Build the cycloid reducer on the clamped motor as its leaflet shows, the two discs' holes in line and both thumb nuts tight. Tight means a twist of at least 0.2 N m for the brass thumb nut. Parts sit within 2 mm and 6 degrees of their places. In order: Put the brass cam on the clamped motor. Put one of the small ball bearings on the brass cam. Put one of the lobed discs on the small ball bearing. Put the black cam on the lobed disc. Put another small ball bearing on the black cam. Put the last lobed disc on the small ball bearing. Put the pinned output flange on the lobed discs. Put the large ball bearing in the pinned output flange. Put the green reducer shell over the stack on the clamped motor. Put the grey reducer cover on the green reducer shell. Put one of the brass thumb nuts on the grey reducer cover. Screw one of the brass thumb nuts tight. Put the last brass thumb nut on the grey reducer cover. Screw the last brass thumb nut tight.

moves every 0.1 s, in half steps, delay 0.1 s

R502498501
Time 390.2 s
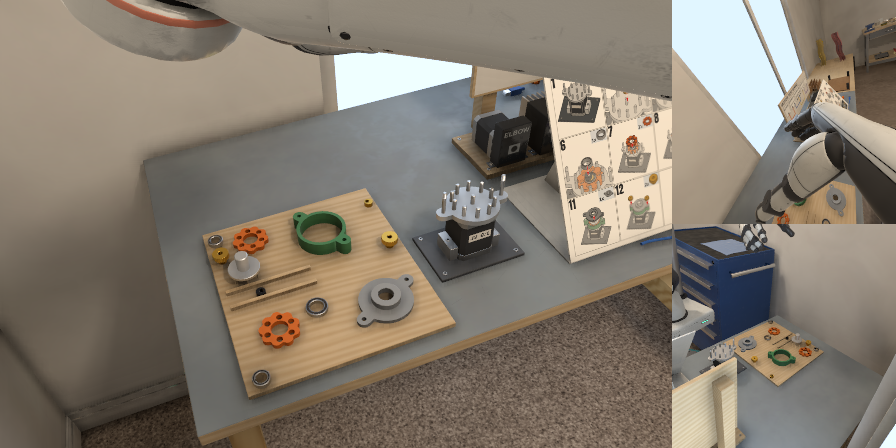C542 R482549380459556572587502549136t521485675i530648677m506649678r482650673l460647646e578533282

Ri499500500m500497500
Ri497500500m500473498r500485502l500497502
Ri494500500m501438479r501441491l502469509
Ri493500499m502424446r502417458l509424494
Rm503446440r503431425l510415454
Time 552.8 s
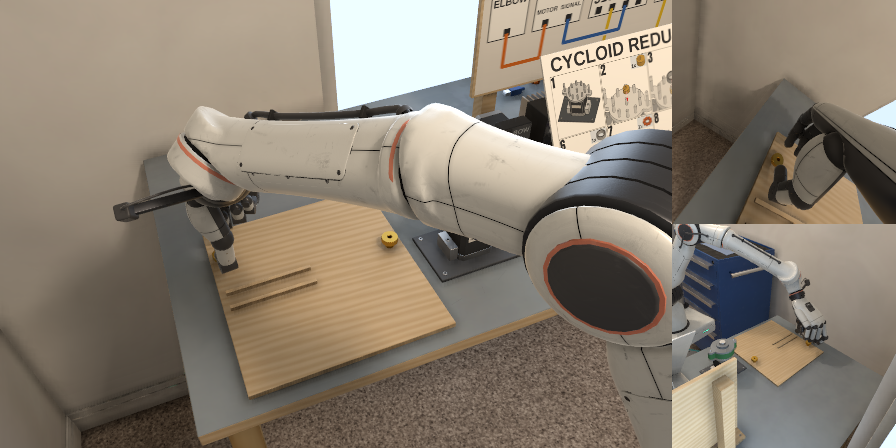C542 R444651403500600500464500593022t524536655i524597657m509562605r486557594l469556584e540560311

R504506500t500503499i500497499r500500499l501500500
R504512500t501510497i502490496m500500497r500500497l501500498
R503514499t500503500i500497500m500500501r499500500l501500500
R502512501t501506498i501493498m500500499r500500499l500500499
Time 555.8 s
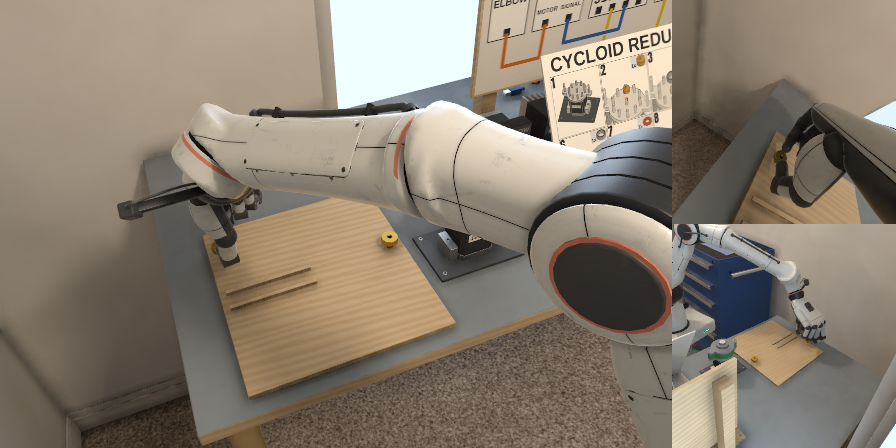C542 R446648404500600500463500593006t524545655i526584657m509562591r486558581l470558574e541559311

R544420499498486499500m500502498r500502498l500501499
R565420502498480499500
R580424502498472499500
R593436501500468500500
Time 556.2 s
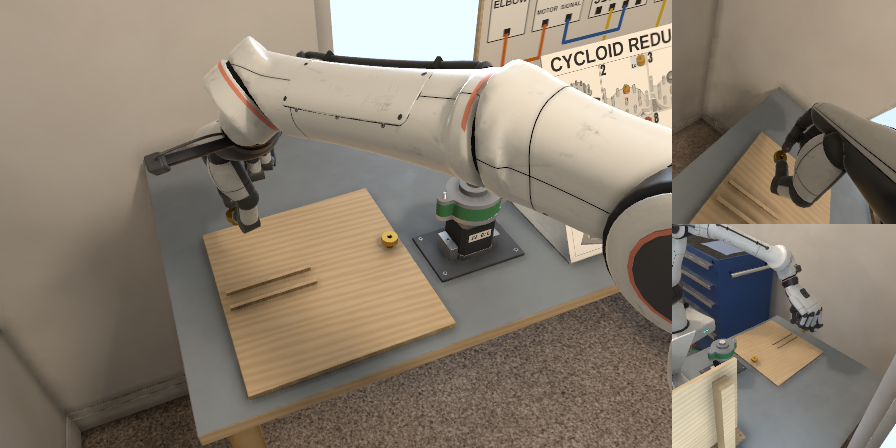C542 R456632404500600500451500587007t524545655i525584657m509564589r486560580l469559572e549555306

R600446501500466500500
R604456501498464499500
R604466501496462498500
R608474503496462498500
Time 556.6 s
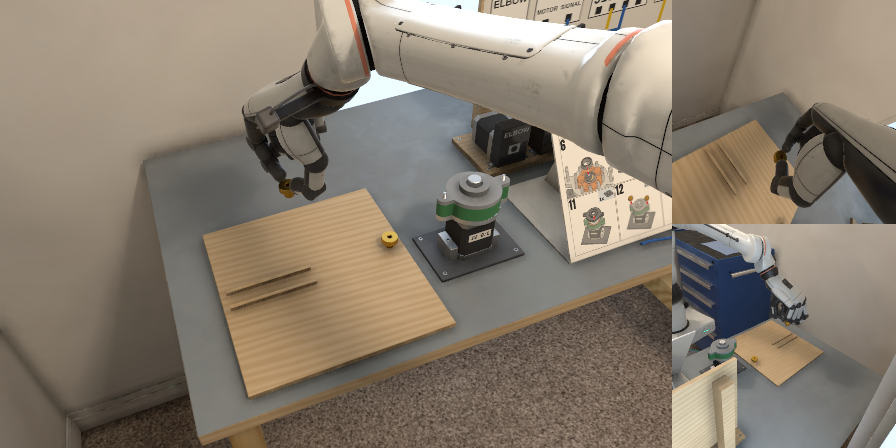C542 R477621404500600501429499571007t524545655i525584657m509564589r486560580l469559572e562551299

R608480501496464498500
R605486499496464498500
R604492501498462499500
R603500503496464498500
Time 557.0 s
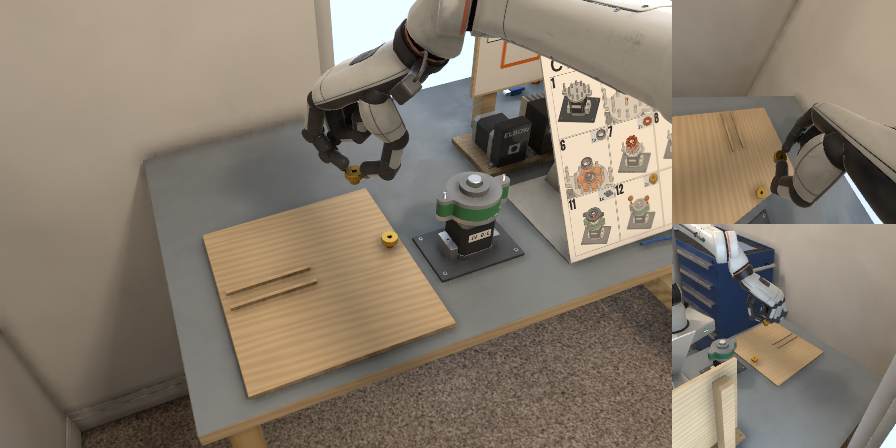C542 R499617404499600501412499548007t524545655i525584657m509564589r486560580l469559572e569549295

R600504501497466497500
R584510501497470497500
R574514501495474496500
R558520501494480498500
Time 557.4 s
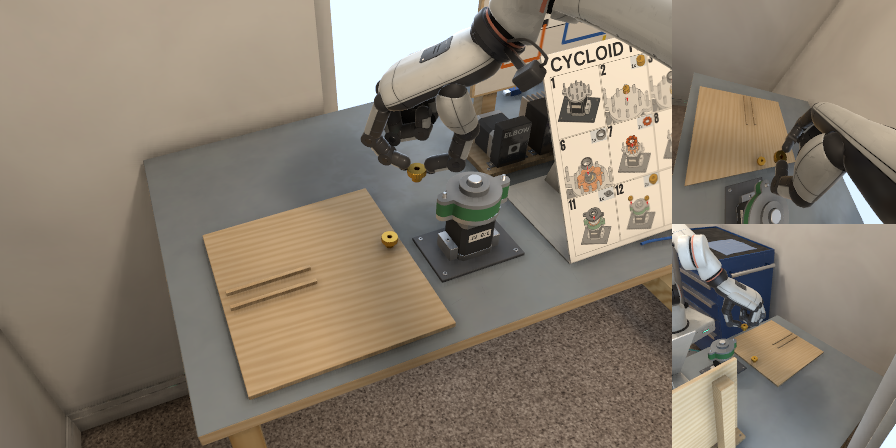C542 R519618405499600502403498525007t524545655i525584657m509564589r486560580l469559572e571550298

R544522499496484498500
R527522498497490497500
R513518499497496497500
hold
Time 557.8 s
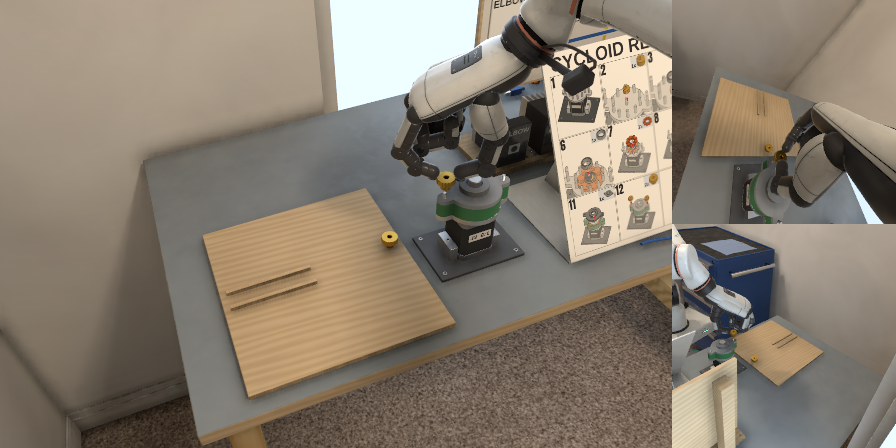C542 R527623405499600500401499515007t524545655i525584657m509564589r486560580l469559572e572550302

hold
hold
hold
hold
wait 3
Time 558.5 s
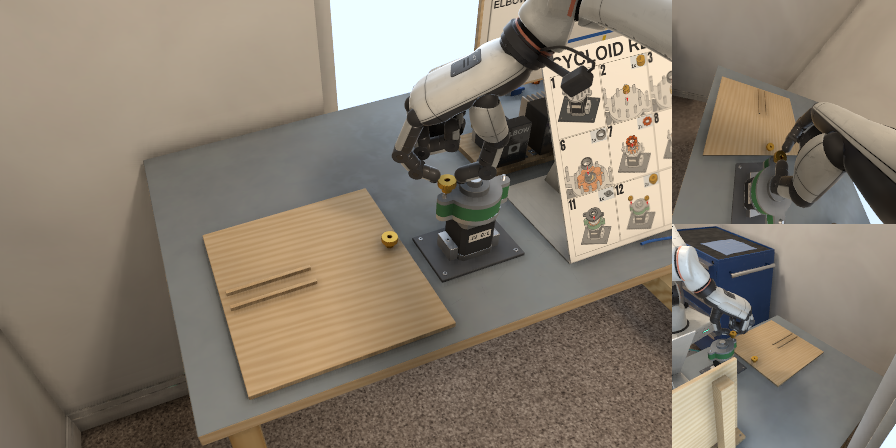C542 R527623405500600500401500515007t524545655i525584657m509564589r486560580l469559572e572551302

hold
R501500498
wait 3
R498502499
R498506499
R498506499
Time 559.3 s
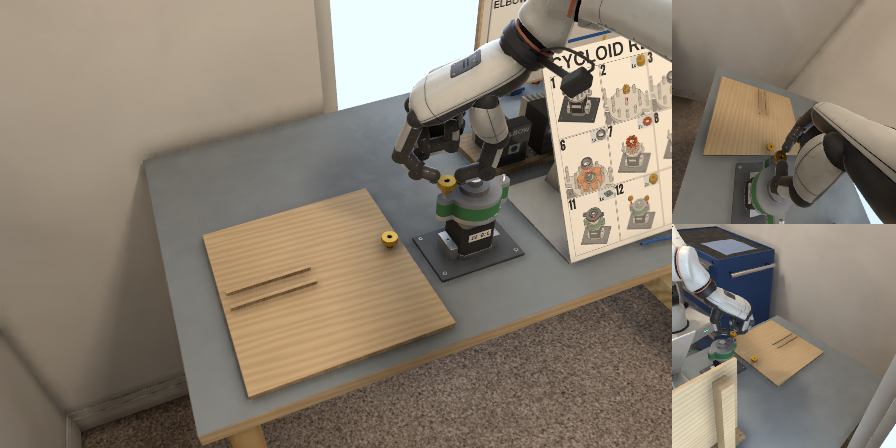C542 R527624405500600500401500515007t524545655i525584657m509564589r486560580l469559572e572551302

R500504500
R501502498
R501500498
hold
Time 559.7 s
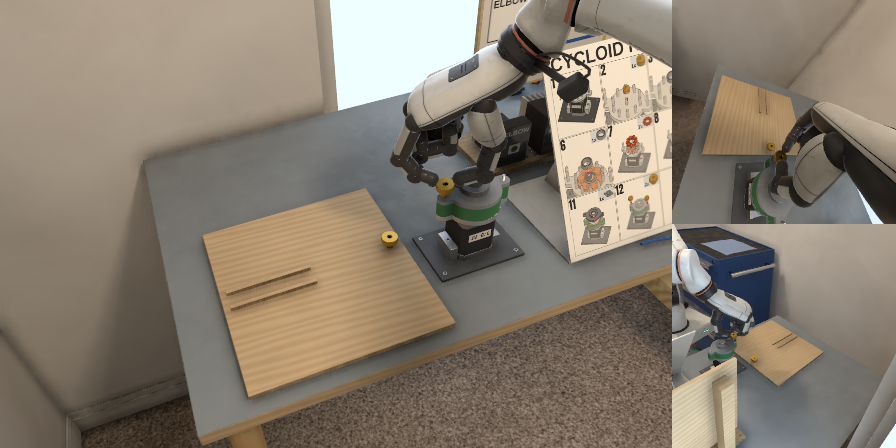C542 R527625405500600500401500515007t524545655i525584657m509564589r486560580l469559572e572551303

hold
hold
R501500498
R501502498500504500500
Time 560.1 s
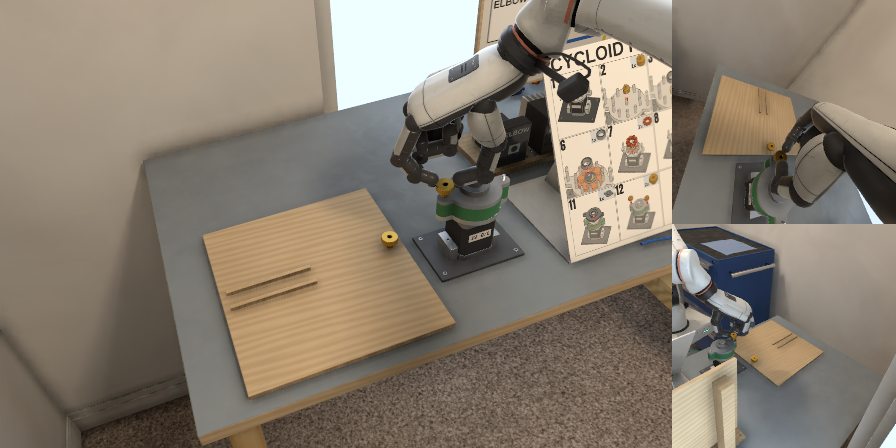C542 R527625405500600500401500515007t524545655i525584657m509564589r486560580l469559572e572551303

R501500498500532500500
R503500497502562501500
R503498497502570501500
R502498496502566501500
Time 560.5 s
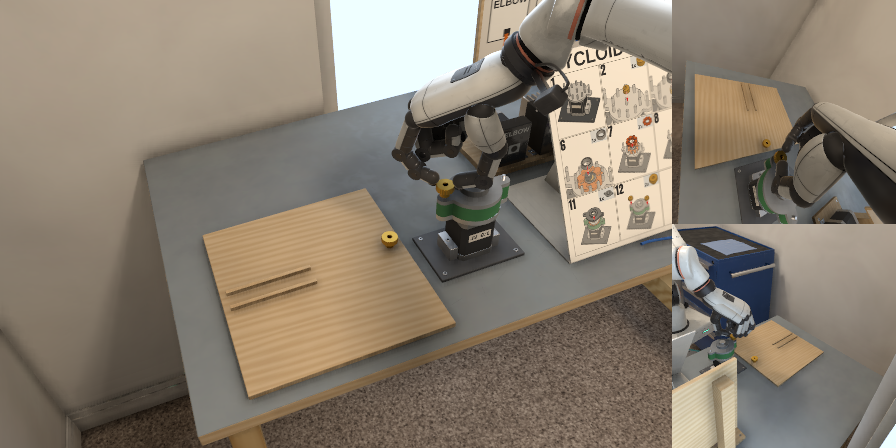C542 R527625405500600499410500544007t523545655i526584657m509564589r486560580l469559572e572549296

R502498496504562500500
R502498496504556500500
R500498496502554501500
R499498497502552501500
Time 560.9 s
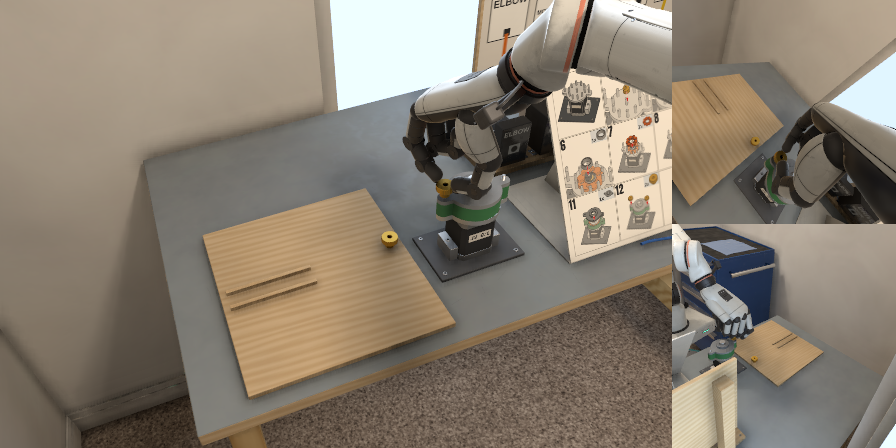C542 R528626405500600499438501579007t522545655i526584657m509564589r486560580l469559572e574548283

R499498497503550499500
R499498497503548499500
R497498497503548499500
R497498497501548498500
